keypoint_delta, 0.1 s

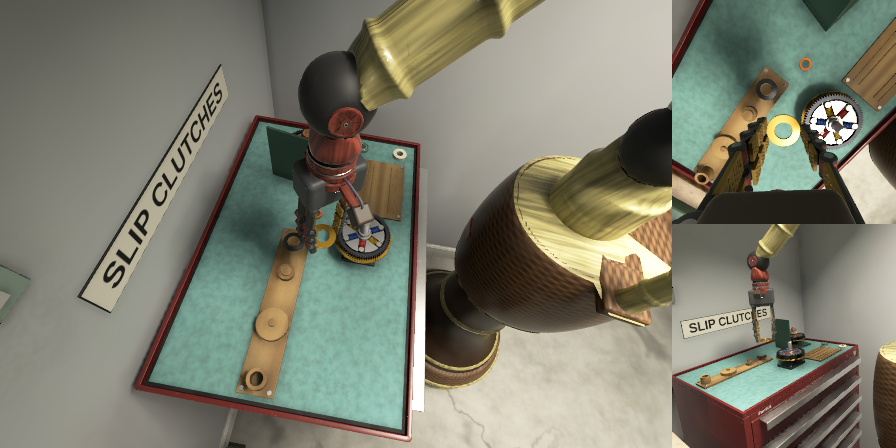R 15 484 276, -1 100 0, 86 1 51, 47. Camera 609, 7 85 52, 100 -8 0

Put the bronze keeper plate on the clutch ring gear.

R541477521511501505495499495
